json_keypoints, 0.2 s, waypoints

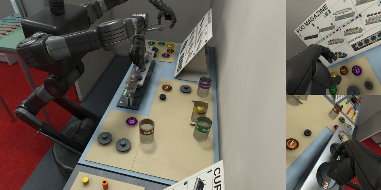R 406 37 106, 2 2 -100, 9 -100 -2, 4, tips 19 35 107, 18 61 108, 6 45 63, -10 43 56, -22 42 50. L 469 378 190, -1 0 -100, -98 -17 1, 44, tips 15 -17 124, 24 -77 126, 6 -76 125, -10 -40 66, -22 -40 59. Base. Camera 630 -805 660, -19 74 -65, 97 25 0
{"right": {"points": [403.9, 34.2, 226.4, 404.7, 48.8, 106.7, 406.9, 25.3, 106.2], "thumb": [18.7, 34.6, 106.7], "index": [17.9, 61.4, 107.7], "middle": [6.3, 45.0, 62.7], "ring": [-10.2, 42.7, 55.5], "little": [-22.1, 42.0, 50.5]}, "left": {"points": [469.4, 377.8, 309.7, 437.1, 372.1, 189.8, 500.5, 383.3, 189.5], "thumb": [14.6, -17.0, 123.9], "index": [23.6, -76.5, 125.6], "middle": [6.1, -76.2, 125.1], "ring": [-10.1, -40.2, 65.8], "little": [-21.7, -39.5, 59.4]}, "base": [0.0, 0.0, 0.000]}

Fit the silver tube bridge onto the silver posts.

{"right": {"points": [394.5, 43.8, 213.4, 395.3, 56.8, 93.7, 397.1, 36.9, 93.2], "thumb": [20.7, 56.2, 91.6], "index": [22.9, 40.4, 92.7], "ring": [-10.4, 42.9, 55.3], "little": [-21.7, 42.0, 50.4]}, "left": {"points": [468.9, 377.7, 310.4, 436.8, 372.1, 190.6, 500.0, 383.3, 190.3], "thumb": [14.6, -17.3, 123.9], "index": [23.0, -75.9, 125.6], "middle": [6.0, -76.8, 125.0], "ring": [-10.1, -40.3, 65.5], "little": [-21.5, -38.7, 58.6]}, "base": [0.0, -0.1, 0.000]}
